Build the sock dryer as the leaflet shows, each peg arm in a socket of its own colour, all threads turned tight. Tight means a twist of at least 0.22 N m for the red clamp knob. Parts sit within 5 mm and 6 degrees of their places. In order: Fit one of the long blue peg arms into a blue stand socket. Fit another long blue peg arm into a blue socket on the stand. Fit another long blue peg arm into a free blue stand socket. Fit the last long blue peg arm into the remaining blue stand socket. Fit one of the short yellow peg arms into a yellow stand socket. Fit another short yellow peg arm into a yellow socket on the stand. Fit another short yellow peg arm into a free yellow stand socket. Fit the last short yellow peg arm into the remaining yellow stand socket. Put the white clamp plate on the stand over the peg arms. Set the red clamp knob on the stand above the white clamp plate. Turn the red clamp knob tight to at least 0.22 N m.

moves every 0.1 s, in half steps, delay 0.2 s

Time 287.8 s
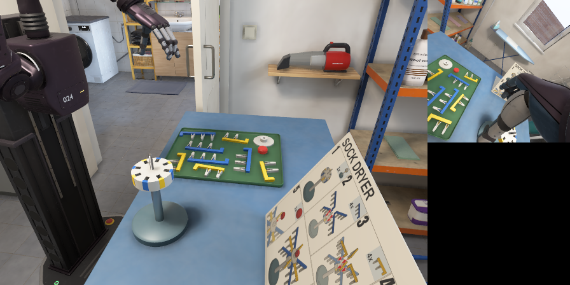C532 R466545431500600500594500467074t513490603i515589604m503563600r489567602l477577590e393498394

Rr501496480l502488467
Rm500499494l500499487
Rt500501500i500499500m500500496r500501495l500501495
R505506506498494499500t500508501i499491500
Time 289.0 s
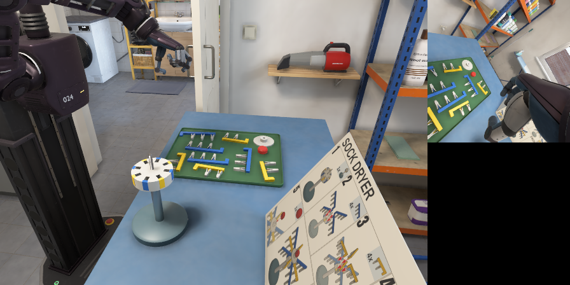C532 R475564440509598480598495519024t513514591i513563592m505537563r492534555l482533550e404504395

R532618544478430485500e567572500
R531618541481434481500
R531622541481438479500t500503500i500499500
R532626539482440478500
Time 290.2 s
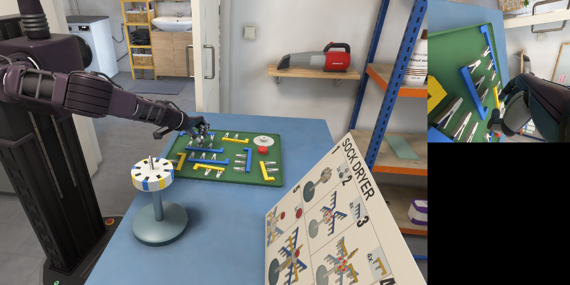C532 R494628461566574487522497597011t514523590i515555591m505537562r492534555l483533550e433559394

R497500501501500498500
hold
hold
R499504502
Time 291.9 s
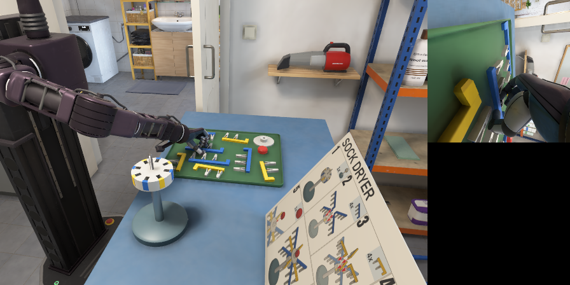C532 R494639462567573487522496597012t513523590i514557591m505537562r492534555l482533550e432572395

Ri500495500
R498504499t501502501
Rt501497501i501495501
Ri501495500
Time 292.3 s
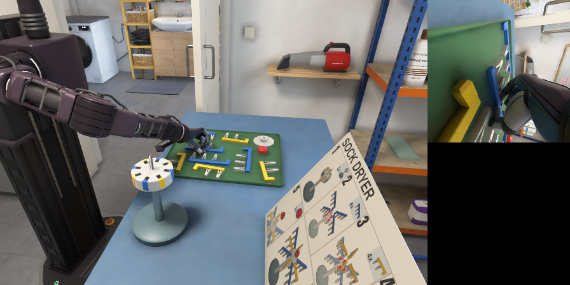C532 R494639462567573488522496597006t514526590i515552591m505537562r492534555l482533550e432572395

Ri501495500
Ri501495500
Ri500495500
R498504499i500495500
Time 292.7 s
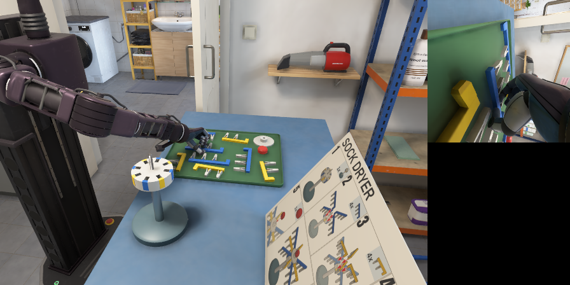C532 R494639462567573488522496597006t514524590i516548592m505537562r492534555l482533550e432571395

Ri500495500
R501504498t501504499i501498498m500500499
Rt501508497i501495496m500500497r500500498l501500498
Rt501510496i501493495
Rt501508497m500500497r500500497
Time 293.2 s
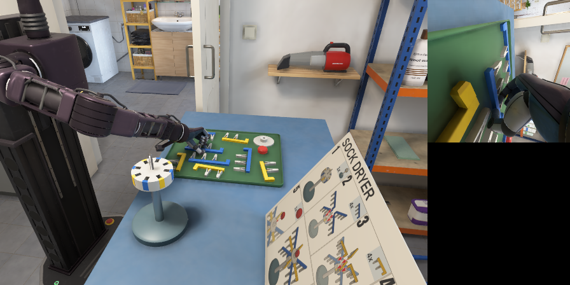C532 R493638462567573488522496597005t514523591i516545592m505537562r492534555l482533550e432571395

Rt501508497i502491496m500500497l500500498
Rr500500498
Rm500500497r500500498l500500498
hold
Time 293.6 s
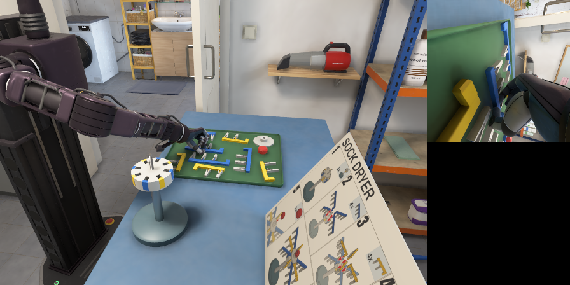C532 R494639462567573488522496597003t514526590i516546591m506537559r492534553l482533547e432571395

Rm500500497r500500498l500501498
hold
R496502501499500502500t501508496m500500498r500500498l500501498
R496494501
R497470497503504503500
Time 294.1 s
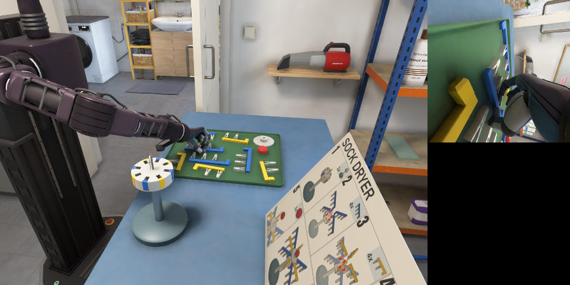C532 R494638462568573488522496597003t515526590i519545591m506537555r492534550l482534545e432571395

R496444492507510504500i498492495m500501499r500501499l500501499
R490422478519524512500t502505498i498494496
R484414465531536522500t502502499i498496497
R480416450543550530500t502503499m500500501r499501500
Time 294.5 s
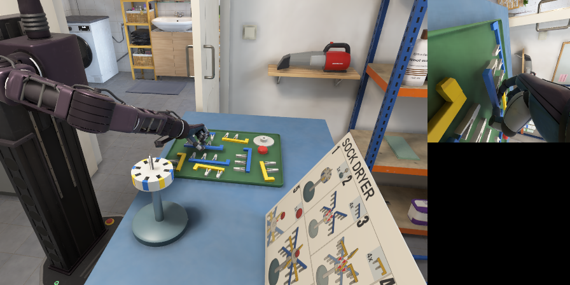C532 R493633461566574488525494597003t514526590i519546592m506537553r492534549l482535543e432567393

R476424442550560535500t501504498i500494497e456460440
R474432437553564538500t500505498i501494497r500501499e452468441
R474434435555564538500t500506497i501493496m500500499r500501499e445468441
R473434433557566539500t500507497i501492496
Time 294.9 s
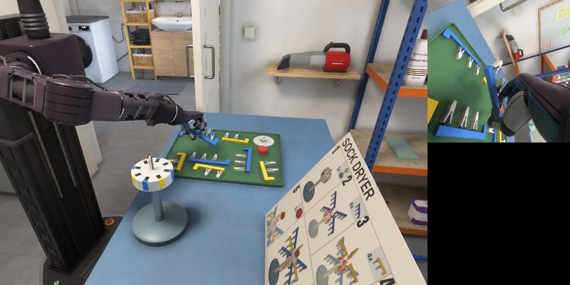C532 R489617451546588492557478579004t516526591i516546592m506538554r491535548l482535543e425557383

R472434430557566539500t501508496i502491495
R470438430557566539500
R468442427557566539500
R468446427555564538500e432482457
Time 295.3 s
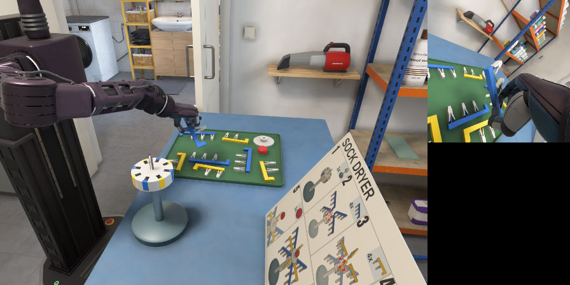C532 R483604438521597513590475535004t515526590i516546592m506538553r492536547l482535543e414552371

R467446427556564536500e427480460
R467450427556564536500
R465456426556564536500i496491494
R465458424556564534500
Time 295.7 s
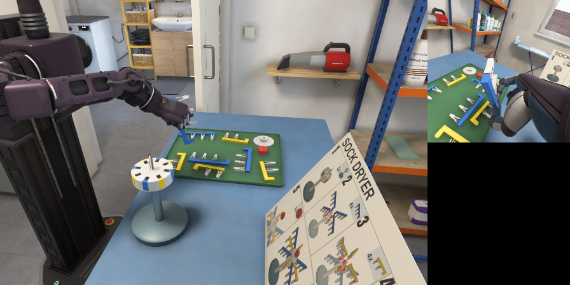C532 R477593424509589544599497485003t514526591i522545592m506538553r492536547l482535543e400549362

R461462423557564533500
R458466420559566533500
R455472417559566533500t502508496i500492494
R455476417559564533500
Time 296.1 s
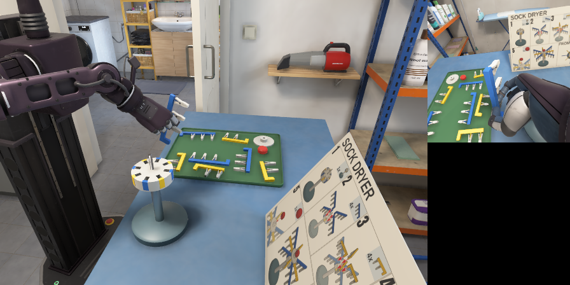C532 R470584409516569571580533450003t515526590i517546592m506538553r492536547l482535543e385549356

R453482416559564531500
R452490414560564529500
R449498410561562527500
R445506401565562527500t500506497i501493496
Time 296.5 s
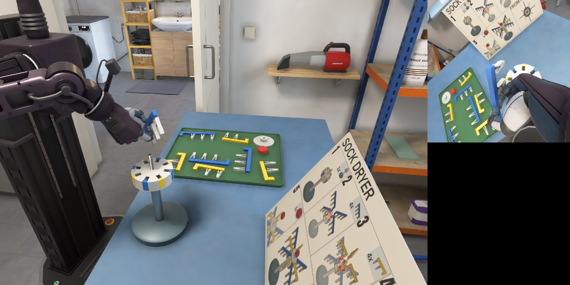C532 R461578393539542582542571443004t516526590i516546592m506538553r492536547l482535543e369552353

R443510396565562527500t500507497i501492496
R445514401561556526500i501493496
R452514414552546521500i502492496
R464514436539532515500t500508496i502492495
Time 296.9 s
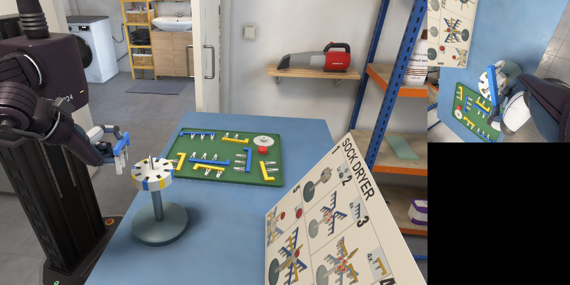C532 R452578372568518571506595471004t516526590i515546592m506538553r492536547l482535543e353557353

R477510459525518508500
R491504482511508504500t500506497
Rt500503499i499495497
Ri499496498m500500501
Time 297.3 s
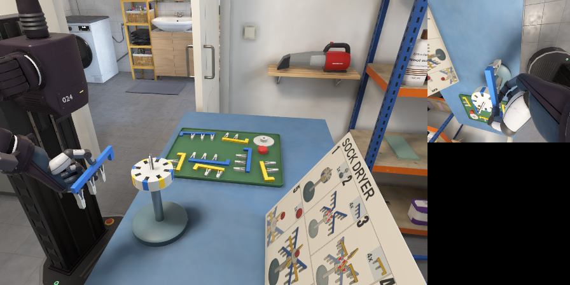C532 R444580358582507557491600500003t516526590i517546592m506538553r492536547l482535543e346559354

R499500502497500501500r500500501l500499501
R499500502m500500502
hold
hold
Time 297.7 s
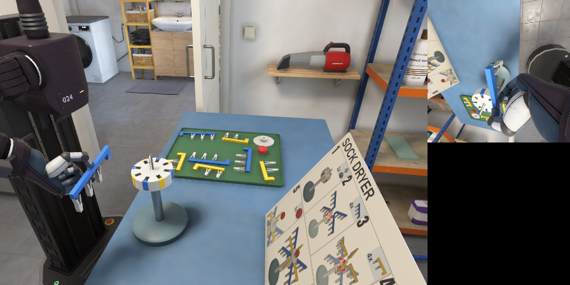C532 R444580357583507556491600502004t516526591i516546592m506538553r492536547l482535543e346559354

hold
hold
R503498505
hold
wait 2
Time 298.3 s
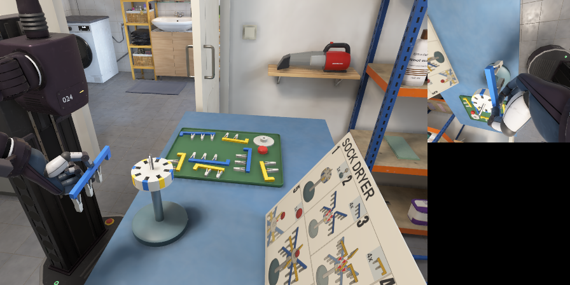C532 R444580357583507556490600501004t516526591i516546592m506538555r492536548l481535544e346559354

R512498502497502497500
R529498501491502495500
R553498498485502493500
R568500496482504492500
R570512497483504493500t499503498i501495497
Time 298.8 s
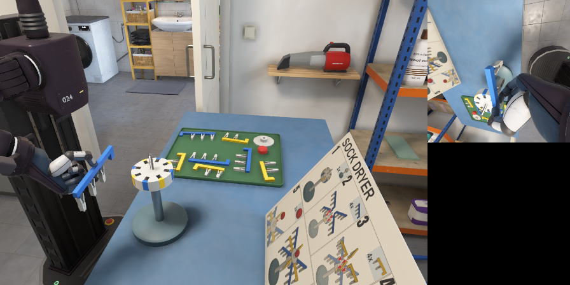C532 R447580357583507555492600499004t516526591i516546592m506538555r492536548l481535544e348559354

R558526497487504494500t499504498i501494497e545490497
R538536499t499505498i501493496m500500499r500500499
R519538500t500506497l501501499
R506532502i502492495
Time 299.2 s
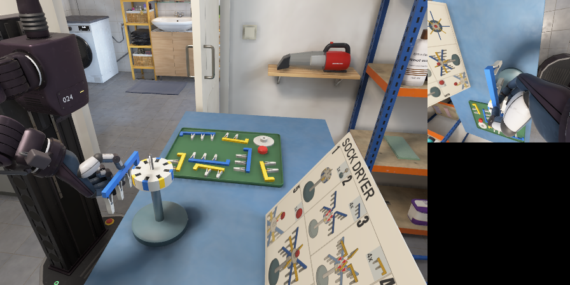C532 R459583356585509553497599488004t515526590i516546592m506538555r492536548l481535544e357558352

R499520502t500504498i501494496m500500499r500501499
Rt500502499i501495497
R499502502m500500501r500500501l500499501
hold
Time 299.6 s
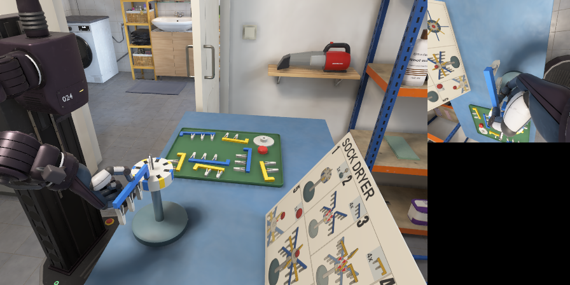C532 R462589355585509552497599488004t515526590i516546592m506538554r492536547l482535543e360558352

hold
hold
R499498502501502504500
R499498502504502508500
R501500503505502506500
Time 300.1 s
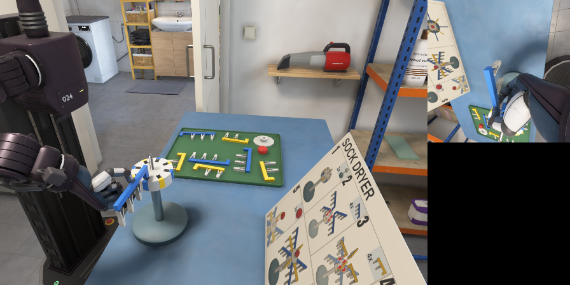C532 R462589355585509552497599487004t515526590i516546592m506538554r492536548l482534544e360558352

R501506503
R499510502
R499510502
R499510504
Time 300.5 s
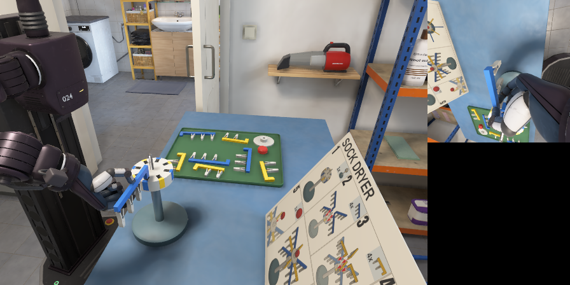C532 R462590355585511551494599490004t515526591i516546592m506538554r492536548l482534544e360558352

R499510504
hold
hold
hold
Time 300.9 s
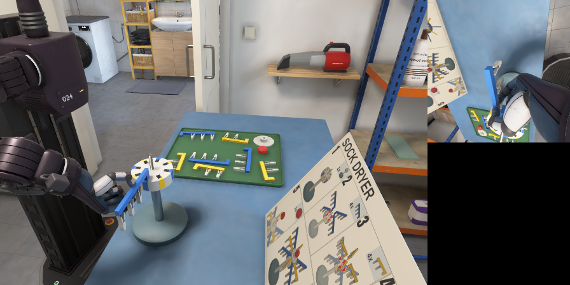C532 R462592355585511551494599490004t515526591i516546592m506538554r492536548l482534544e360558352

R499502502
R499504502
R499508502
R499510502
R499510502
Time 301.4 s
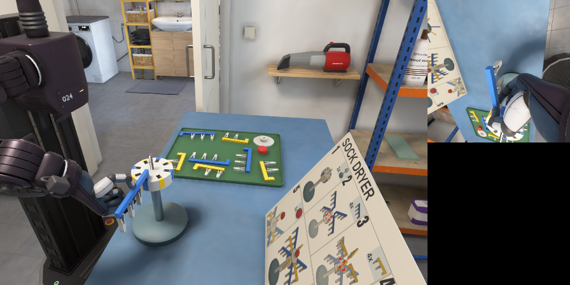C532 R462593355585511551494599490004t515526591i516546592m506538554r492536548l482534544e360559352

R500508500
hold
R499500502501500498500t499502499i501496498
Rt499501499i500499499
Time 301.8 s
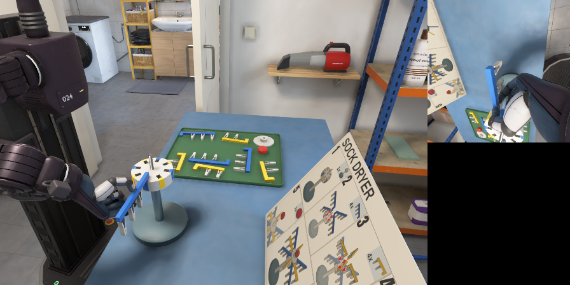C532 R462595355585511551494599490004t515526591i516546592m506538554r492536548l482534544e361559352

Rt500499500i500501500
Rt500496500i499503500
Rt500494500i499505499
Rt500493500i499511499m500499503r500498502l500499503
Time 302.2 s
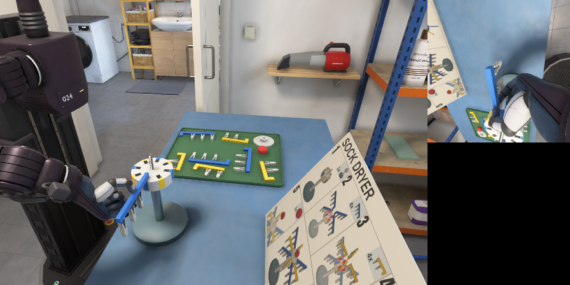C532 R462595355585510551495599490004t514526590i515547592m506538554r492536548l482534544e360559352

Rt500499500i499508499m500499506r500498503
Rm500499506r500499502
Rt500503500i500501500m500500505r500500502
Ri500499500r500500502l500500501
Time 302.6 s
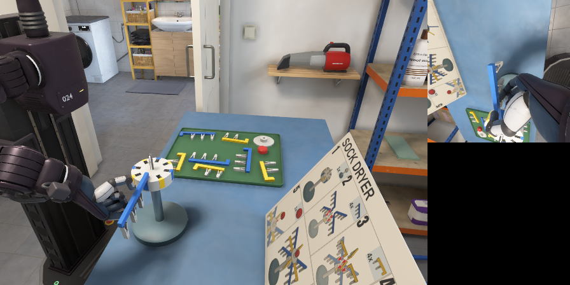C532 R462595355585510551495599490015t514519590i514557591m506537557r492534550l482534546e360559352

Rl500500501
Rr500500502l500500501
Rr500500502l500500501
Rl501500501
R497498501r500500502l501500501
R492498498l501499502
R482490492l500500501
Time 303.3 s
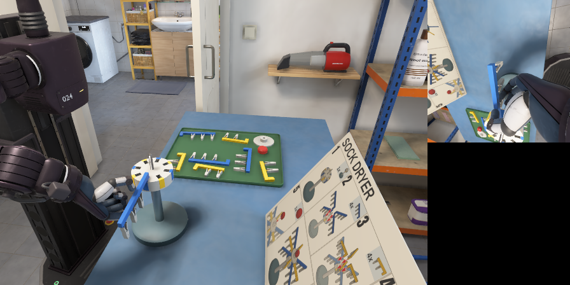C532 R462595355585510551495599490012t514522591i514557591m506537562r492534554l482533548e360559352

R473476487l500500501
R474452490498496499500
R481426494494492498500
R499418510485480495500
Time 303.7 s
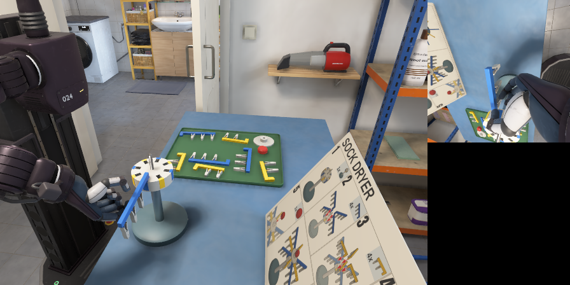C532 R459593353585510551495599490012t514522590i514557591m506537562r492534555l482533550e358559352

R520428529472466489500
R539448550459450483500
R549466564448436477500e556476501
R552478575443426474500
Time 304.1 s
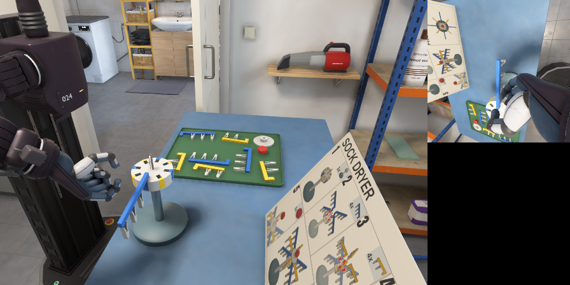C532 R458579355579512561500598480012t514522590i514557591m506537562r492534555l482533550e358557352

R553482579443422469500
R550486581444422470500
R547488578449424469500
R542490578451424470500
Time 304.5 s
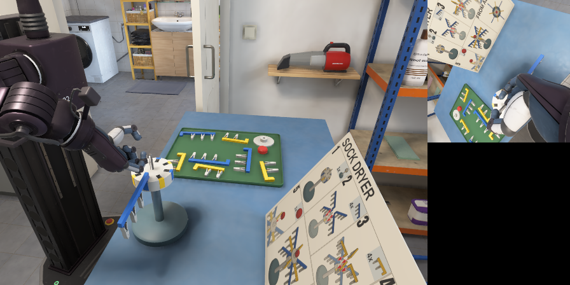C532 R466574369546529584534582454012t514522590i514557591m506537562r492534555l482533550e371552353

R543490583450420465500
R540494586451420463500e574488523
R539500588453418464500e571486529
R536512585455420463500
